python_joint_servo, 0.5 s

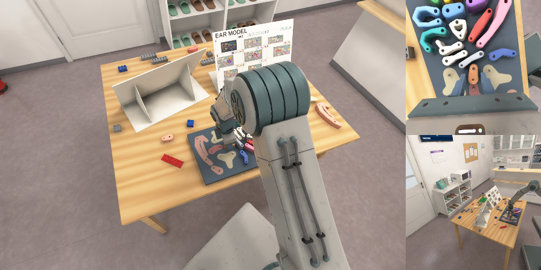R joints -68 50 -6 101 -13 31 104, 333 441 54, 17 -10 -98, -49 -87 1, 34. Torso joints 522. Base. Head 48 58. Camera -30 202 788, 35 39 -85, 74 -67 0
arm.servo_j([-1.182, 0.871, -0.109, 1.756, -0.220, 0.548, 1.812])
arm.gripper.move(0.034)
torso.move(0.522)
base.move(0.000, 0.000, 0.000)
head.move(0.837, 1.013)

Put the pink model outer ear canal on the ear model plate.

arm.servo_j([-1.043, 0.675, -0.054, 2.048, -0.232, 0.418, 1.641])
arm.gripper.move(0.043)
head.move(0.835, 1.013)
